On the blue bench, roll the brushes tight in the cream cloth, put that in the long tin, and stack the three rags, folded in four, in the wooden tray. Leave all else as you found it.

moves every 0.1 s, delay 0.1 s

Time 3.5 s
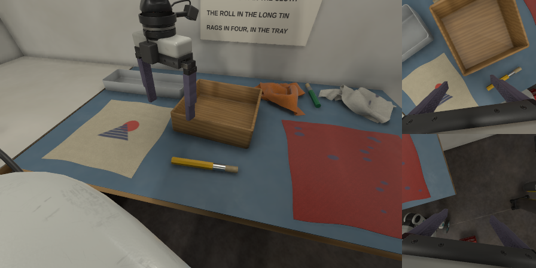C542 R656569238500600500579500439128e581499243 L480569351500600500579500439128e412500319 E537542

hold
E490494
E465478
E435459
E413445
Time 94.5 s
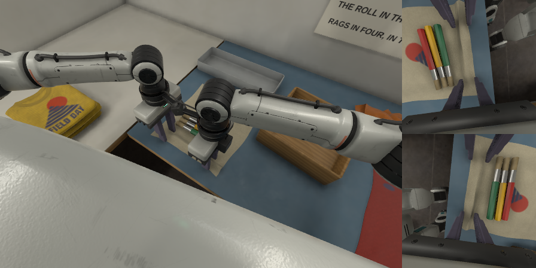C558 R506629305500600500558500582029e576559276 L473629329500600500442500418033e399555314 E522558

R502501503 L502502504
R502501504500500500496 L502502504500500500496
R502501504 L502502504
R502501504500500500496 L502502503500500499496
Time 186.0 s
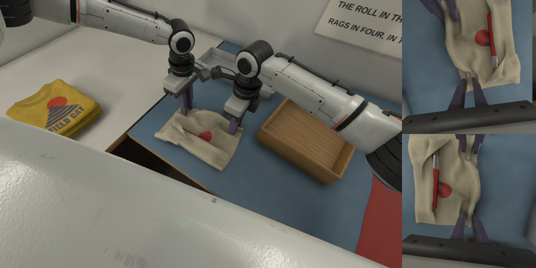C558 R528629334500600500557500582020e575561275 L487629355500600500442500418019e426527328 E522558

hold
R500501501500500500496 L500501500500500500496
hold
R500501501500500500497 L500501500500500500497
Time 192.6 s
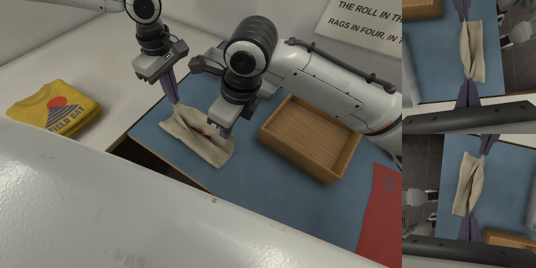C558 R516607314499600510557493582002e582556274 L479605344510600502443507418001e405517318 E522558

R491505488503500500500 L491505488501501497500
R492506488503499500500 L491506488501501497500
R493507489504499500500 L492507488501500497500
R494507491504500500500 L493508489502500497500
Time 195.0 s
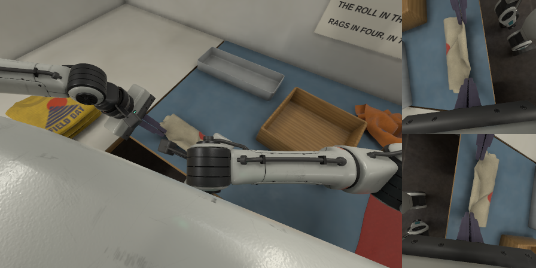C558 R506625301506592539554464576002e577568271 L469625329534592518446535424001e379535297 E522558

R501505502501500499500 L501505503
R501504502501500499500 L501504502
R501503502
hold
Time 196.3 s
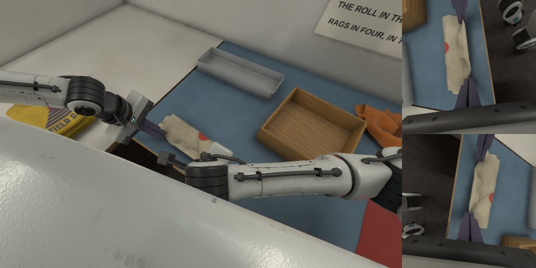C558 R505628300506589545552459575002e577569271 L469628328537590523447541426001e377536295 E522558

R500501500 L500500500
hold
R500500500500500500510 L500500500500500500510
R499500499500500500506 L499500499500500500507
R499500499500500500511 L499500499500500500512
R499499499 L499500499
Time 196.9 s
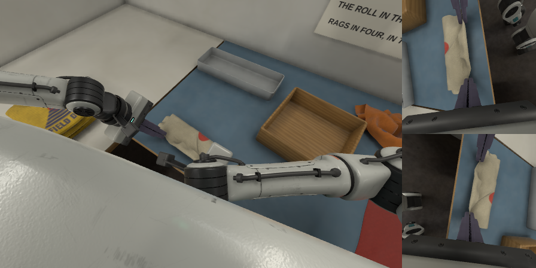C558 R505628300506589545552459575002e576569271 L468628328537590523447541426001e377536295 E522558

R499499498500500500516 L499499498500500500516
R498500497
R497502495 L498501497
hold
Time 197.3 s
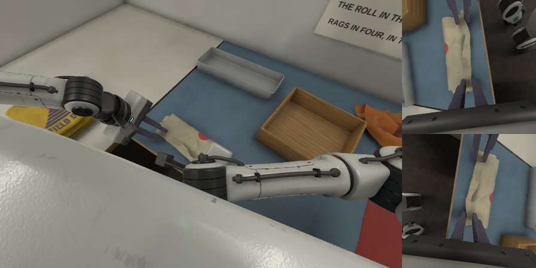C558 R505627299506589545552458574019e576569271 L468627328538590524447542426019e376536294 E522558

hold
L498502498
hold
hold
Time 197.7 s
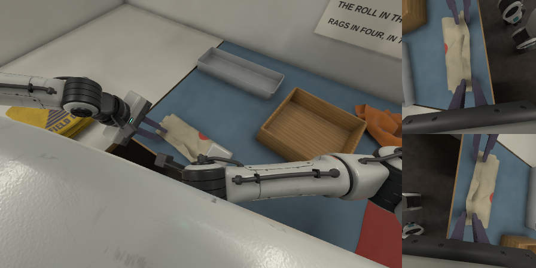C558 R505627299506589545552458574019e575569271 L468627328538589524447542426019e376537294 E522558

hold
R496500494499500501504 L495500495499499500503
R494498490499499502506 L492498492498500500506
R494496491 L492495492
R497495494500500502508 L494494494499500500508
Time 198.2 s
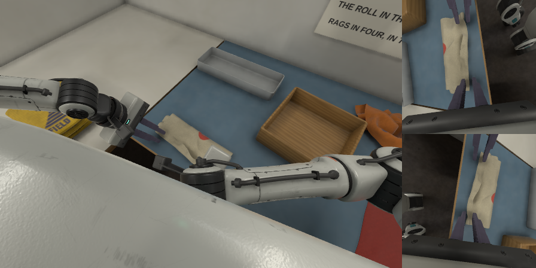C558 R503626297505589545552459575020e575570271 L466626326538590522448541425019e374537291 E522558

R498494494500499503500 L496494495498500500500
R499493495500499503500 L497494496498501500500
R500493497500499503500 L498494498498501500500
R501493498500499503504 L499493499497501500511
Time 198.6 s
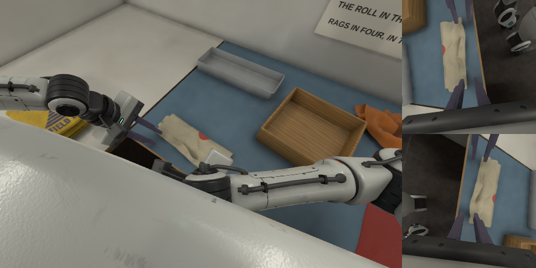C558 R502624294501589545553461575028e576570270 L464624323538590520447539425027e372537286 E522558

R502492498500498504500e511494499 L500493500497500500500
R504492498500498505500 L501493500497500500509
R507491499500499506500 L503492501496501500500
R509490499500499506503 L504492501494502500509
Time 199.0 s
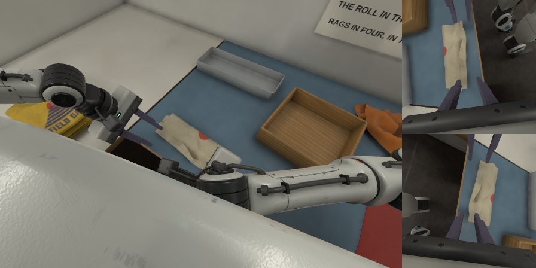C558 R503620293494589545554465577032e582568269 L464620323538591516447536423047e372537286 E522558

R512490499499498507500 L506492501493501500500
R513489499498498509500 L508491502493501500509
R516488500498498509500 L510491502492502500500
R518488500498498510504 L510491503491502499509
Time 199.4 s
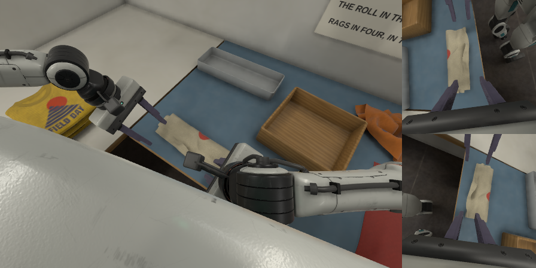C558 R508615293483588544555472578035e594566263 L467616324539592506445528421065e374535290 E522558

R519487501499498511500 L512490504491501499500
R521486501498498512500 L514489505490501500509
R523486501498498512500 L514490505489501500500
R522487502498499512500 L514490505490501500500
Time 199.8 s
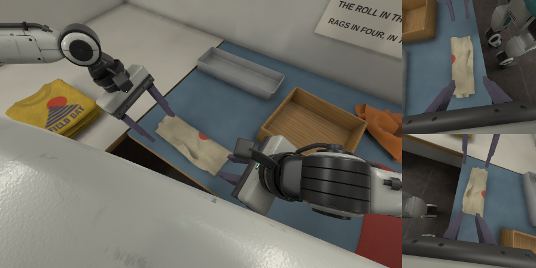C558 R517609293467585541557484581039e611563248 L472612325539592491443517419083e380533299 E522558

R513492502499500508500 L509494503494500500500
R505497501
L500500501500500499500
hold
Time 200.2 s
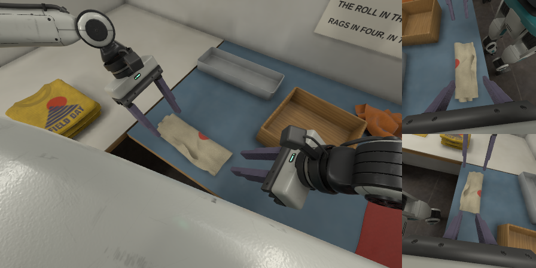C558 R523605294457581539558491581039e620559236 L476609327539590482443508418083e385531305 E522558

L500500500
L501501499500500501500
L508503498501500503500
L515506496502499506497
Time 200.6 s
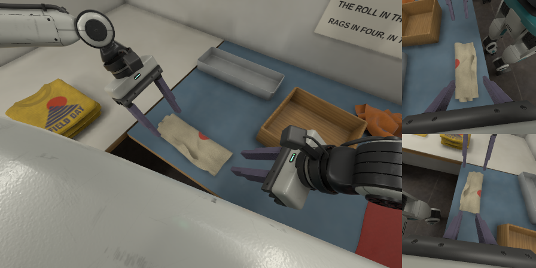C558 R523605294457581539558491581039e620559236 L476609327539590482443509419083e385531305 E522558

L519507494503499507500
L519507494503500507500
L518507494503500507500
L518507494503499507500
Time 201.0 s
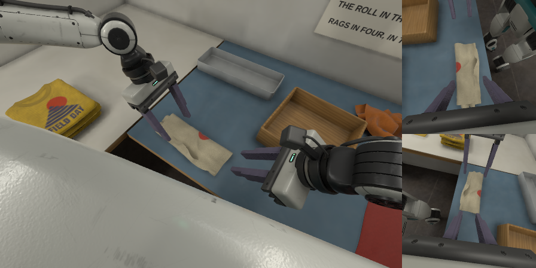C558 R523605294457581539558491581039e620559236 L485612324528595486442506418080e397529315 E522558

L519507494503499507500
L519507494503500507497
L519507495503500507500e537493517
L518507495502500507500e538494515
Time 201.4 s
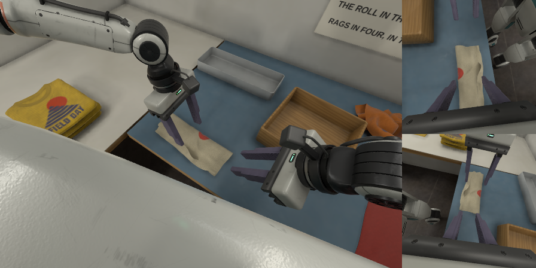C558 R523605294457581539558491581039e620559236 L492615322519598491442503418077e408527321 E522558

L518507494502500507500e536495512
L517507494503500506500
L511503497502500504500
hold
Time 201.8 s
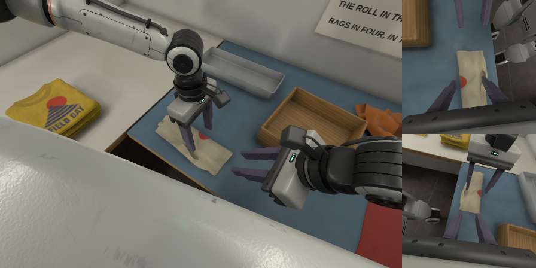C558 R523605294457581539558491581039e620559236 L500618319508600494442500418077e424525327 E522558

hold
hold
L501504499501503501497
L502508498502505502500
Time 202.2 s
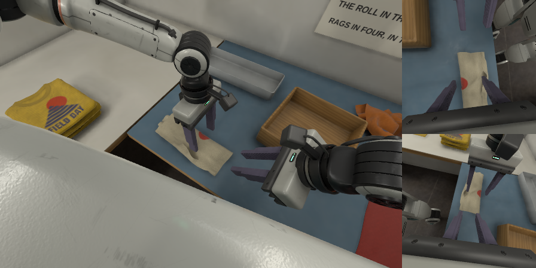C558 R523605294457581539558491581039e620559236 L501618319507600495443500418077e426525327 E522558

L502509497502505502500
L501509498501503501500
L501509499
L501508500500501500500
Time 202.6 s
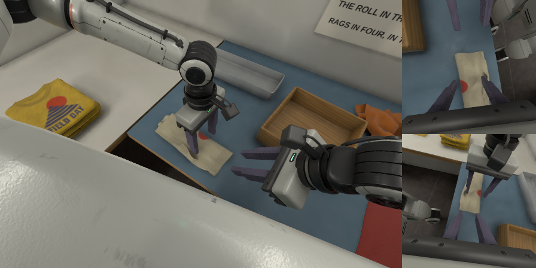C558 R523605294457581539558491581039e620559236 L502623318504600497437500422074e430527328 E522558

L500508500
L500508500
L500508500
L500507500
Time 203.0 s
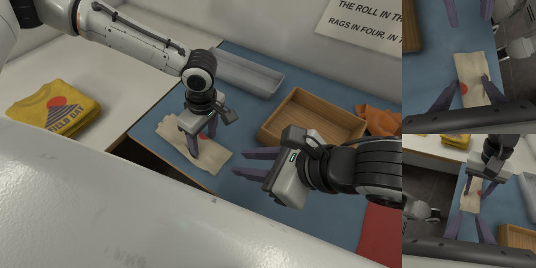C558 R523605294457581539558491581039e620559236 L502626318504600497437500423074e431529328 E522558

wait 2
L500500500
hold
L500500500500500500497
hold
L500500501
hold
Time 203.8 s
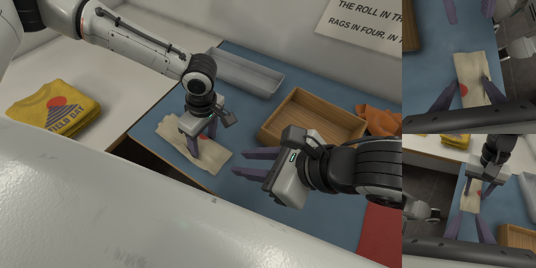C558 R523605294457581539558491581039e620559236 L502628318504600497437500423074e431529328 E522558

L500500500
L500500500500500500497
hold
L500500500500500500497
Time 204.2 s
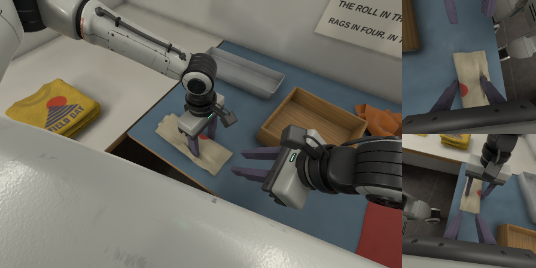C558 R523605294457581539558491581039e620559236 L502628318504600497437500423068e431529328 E522558

hold
hold
L500500500500500500497
hold
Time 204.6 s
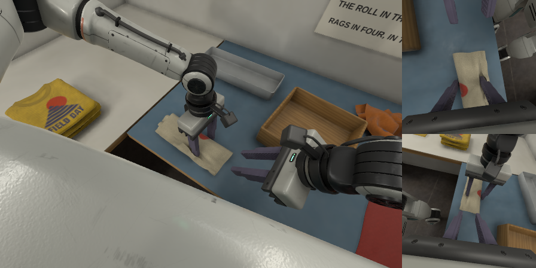C558 R523605294457581539558491581039e620559236 L502628318504600497437500423062e431529328 E522558

L500500501500500500497
hold
L500500500500500500497
hold
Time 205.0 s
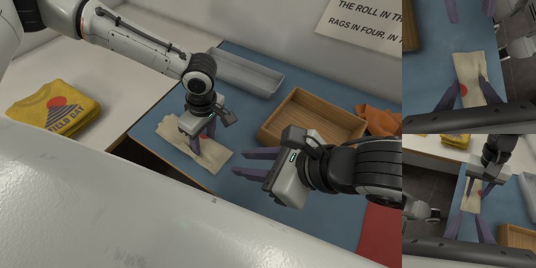C558 R523605294457581539558491581039e620559236 L502628318504600497437500423056e431529328 E522558

L500500500500500500497
hold
hold
L500501500
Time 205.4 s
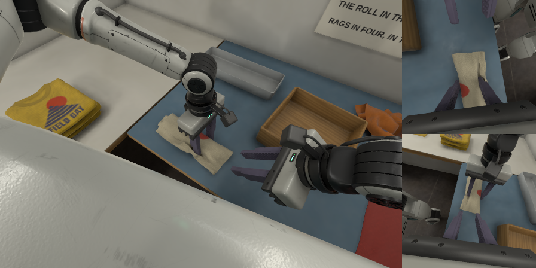C558 R523605294457581539558491581039e620559236 L502627318504600497437500423054e431529328 E522558

L500501500500500500497
hold
L500500500500500500497
hold
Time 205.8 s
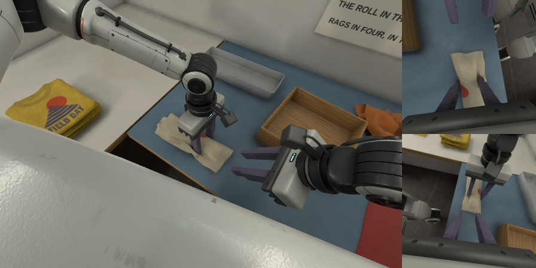C558 R523605294457581539558491581039e620559236 L502628318504600497437500423048e431529328 E522558

L500500500500500500497
hold
L500500500500500500497
L500499500
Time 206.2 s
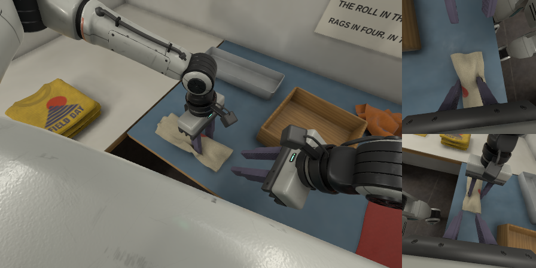C558 R523605294457581539558491581039e620559236 L502628318504600497437500423042e431529328 E522558

L500494500500499500497
L501488501
L501486501500500500497
L501485501500500500500
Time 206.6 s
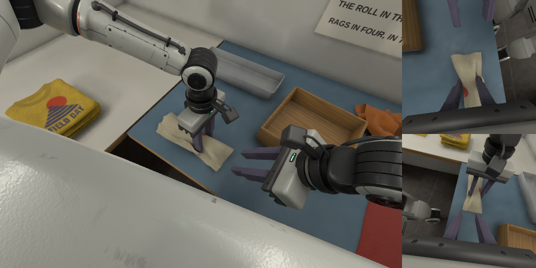C558 R523605294457581539558491581039e620559236 L502624319504600497437500422037e431528328 E522558

L501485501500499500497
L501486501e499490499
L501486501500499500497e498491499
L501487501e498493499
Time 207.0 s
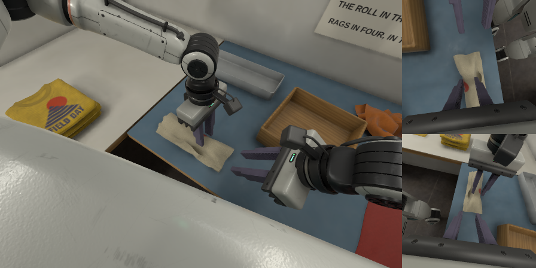C558 R523605294457581539558491581039e620559236 L503618319504600497438501422031e430525328 E522558

L500493500500500500497e499495499
hold
L500500500499500500497
hold
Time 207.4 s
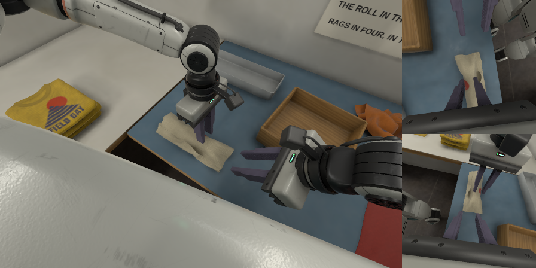C558 R523605294457581539558491581039e620559236 L503615319505600497438500421025e429523327 E522558

L500500500500500500497
hold
L500500500500500500497
hold
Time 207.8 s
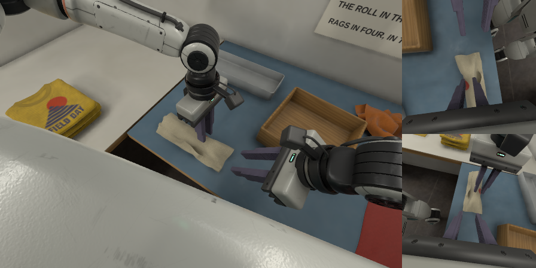C558 R523605294457581539558491581039e620559236 L503615319505600497438500421019e429523327 E522558

L500500500500500500497
hold
L500500500500500500497
hold
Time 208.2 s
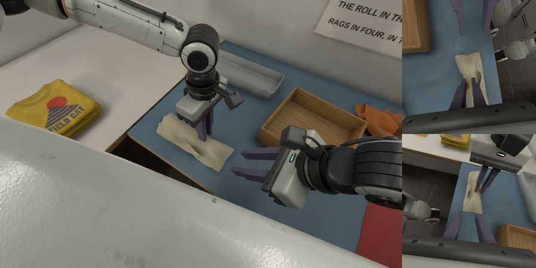C558 R523605294457581539558491581039e620559236 L503615319505600497438500421013e429523327 E522558

L500500500500500500497
hold
L500500500500500500497
hold
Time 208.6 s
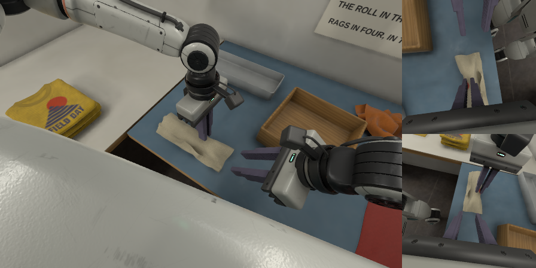C558 R523605294457581539558491581039e620559236 L503615319505600497438500421003e429523327 E522558

L499500500500500500513
L498501501
L497502502500500500530
L496503503500499501500
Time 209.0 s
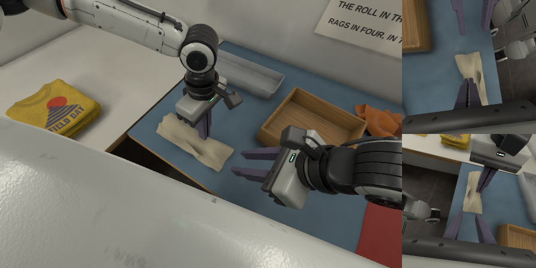C558 R523605294457581539558491581039e620559236 L502615319505600497438500421007e429523327 E522558

L496503503501499501532
L496502502
L496502502500500500517
L496502502
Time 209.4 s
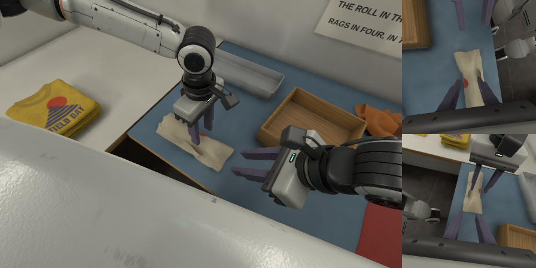C558 R523605294457581539558491581039e620559236 L500617321504600497439500421067e427523327 E522558

L496502502500500501516
L496502502501499501500
L497502502
hold
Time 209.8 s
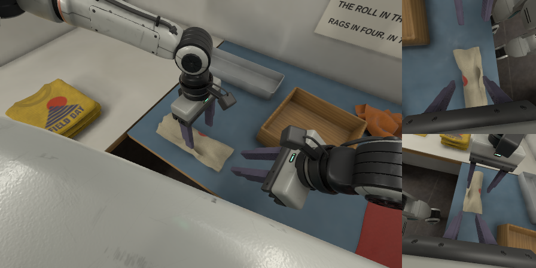C558 R523605294457581539558491581039e620559236 L499617322503600498440500420083e427524327 E522558

hold
hold
L502503499500500501497
L504505498
L505505498501499501500
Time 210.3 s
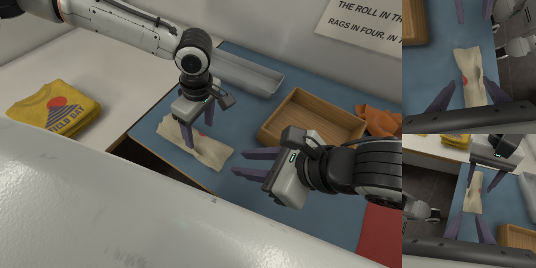C558 R523605294457581539558491581039e620559236 L499618322503600498440500420083e427524327 E522558

L504505499501499501500
L503506499501499501500
L503506499501499501497
L503506499
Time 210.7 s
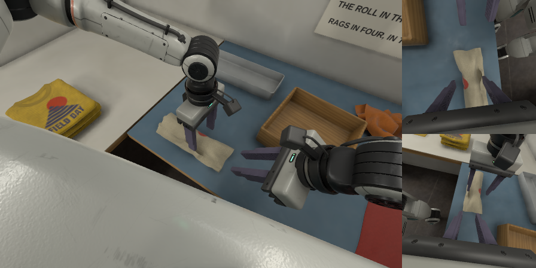C558 R523605294457581539558491581039e620559236 L501621321501600499441500419080e431525328 E522558

L502506500500500500497
L500506500
L500506500500500500497
L500506500
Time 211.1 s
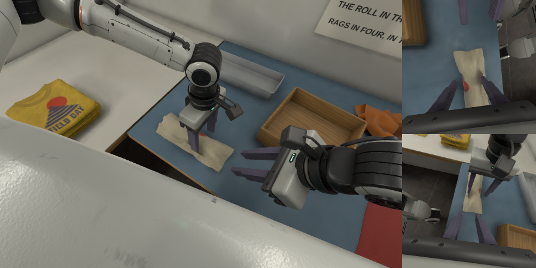C558 R523605294457581539558491581039e620559236 L501623321500600500441500419074e432526328 E522558

L500506500500500500497
L500507500
L500507500500500500497
L500507500
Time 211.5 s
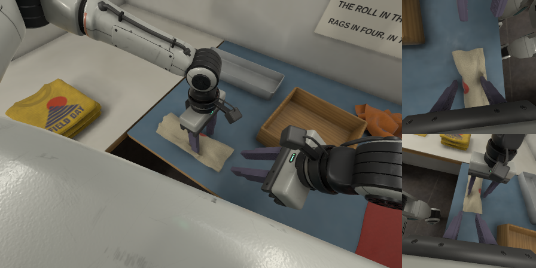C558 R523605294457581539558491581039e620559236 L501626321500600500441500419068e433528329 E522558

L500507500500500500497
hold
L500501500
hold
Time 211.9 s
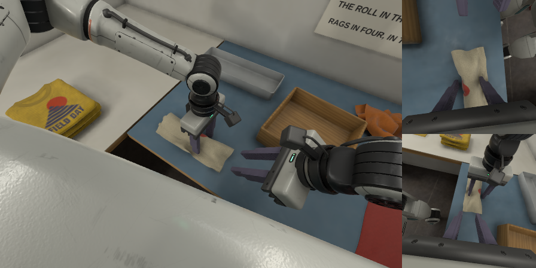C558 R523605294457581539558491581039e620559236 L501629321500600500441500419062e434530329 E522558

hold
L500500500500500500494
L500500499
hold
hold
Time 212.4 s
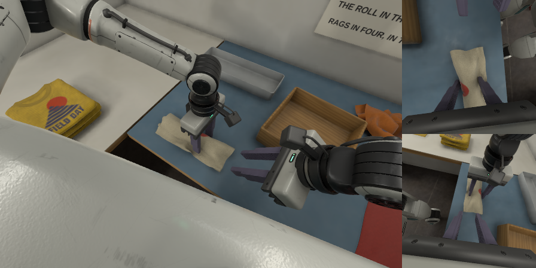C558 R523605294457581539558491581039e620559236 L501629320500600500441500419056e434530329 E522558

L499500500500500500495
hold
L499500499
hold
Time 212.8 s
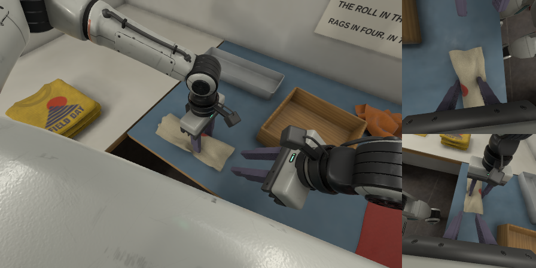C558 R523605294457581539558491581039e620559236 L501629320500600500441500419051e433530329 E522558

hold
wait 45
L500501500500500500495
Le502497500
hold
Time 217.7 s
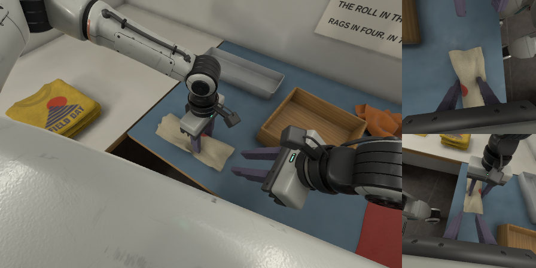C558 R523605294457581539558491581039e620559236 L501629320500600500441500419051e433530329 E522558

L500500500
L500500500500500500497
hold
L500500500501500500495
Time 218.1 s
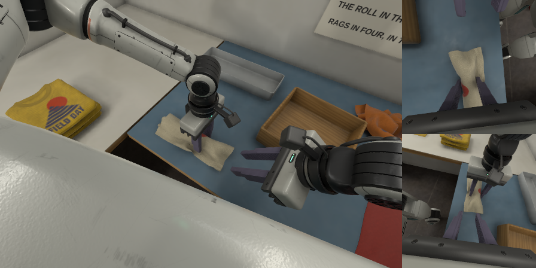C558 R523606294457581539558491581039e620559236 L501629320500600500441499419043e434529329 E522558

hold
L500500500500500500495
hold
L500501500
